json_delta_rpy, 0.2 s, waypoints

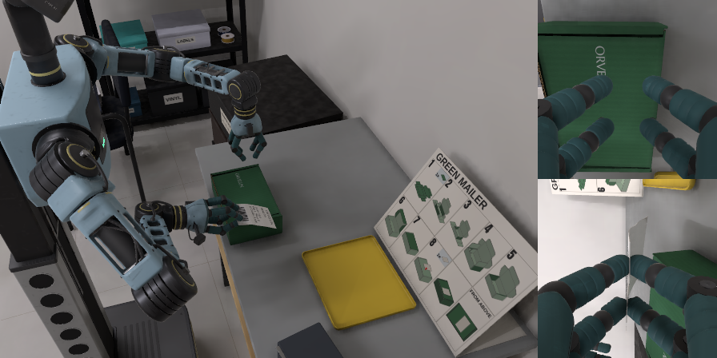R 397 -117 936, 97 4 -26, -26 -2 -97, 0, tips 18 -4 131, 19 7 130, -19 5 131, -19 -7 131. L 487 108 952, 0 1 -100, 100 2 0, 20, tips 18 18 131, 19 -18 131, -19 -18 131, -19 18 131. Base. Camera 254 -968 1815, 20 72 -66, 96 -28 -2

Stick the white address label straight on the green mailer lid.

{"right": {"position": {"x": 5.7, "y": 66.4, "z": 1.4}, "rotation": {"roll": 0.4, "pitch": 0.7, "yaw": -1.0}, "thumb": {"thumb_x": 0.0, "thumb_y": 8.8, "thumb_z": -4.2}, "index": {"index_x": 0.0, "index_y": -11.0, "index_z": -5.3}, "middle": {"middle_x": 0.0, "middle_y": -12.3, "middle_z": -6.1}, "ring": {"ring_x": 0.0, "ring_y": 10.1, "ring_z": -4.6}}, "left": {"position": {"x": 0.0, "y": 0.2, "z": -0.2}, "index": {"index_x": 0.0, "index_y": 0.1, "index_z": 0.5}, "middle": {"middle_x": 0.0, "middle_y": -0.4, "middle_z": 0.4}, "ring": {"ring_x": 0.0, "ring_y": 0.6, "ring_z": 0.3}}}
